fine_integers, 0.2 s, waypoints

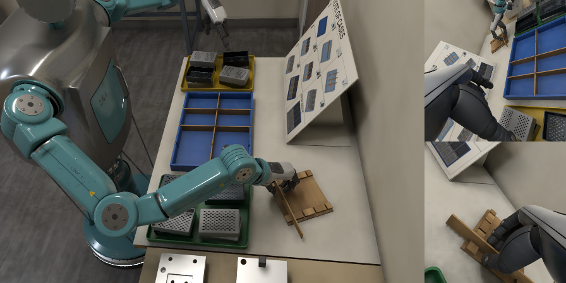R 653 -212 28, 7 3 -100, 92 38 8, 16, tips 15 31 124, 21 62 125, 4 62 125. L 450 243 191, 0 0 -100, -64 76 0, 72, tips 15 12 123, 16 -105 124, 6 -44 74. Base. Camera 593 -716 826, -13 63 -76, 99 11 -8
65298,-21226,2795,17177,25812,1057,1578,1505,3145,12410,2136,6237,12512,411,6209,12486,45045,24256,19064,-10763,29472,1,7196,1526,1232,12299,1573,-10549,12383,609,-4380,7399,0,0,0

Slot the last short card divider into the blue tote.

65299,-21224,2818,17179,25811,1059,775,1506,3542,12409,2136,5844,12511,411,5814,12486,45045,24256,19062,-10763,29473,0,7178,1522,1199,12310,1583,-10567,12422,611,-4379,7387,23,9,-3
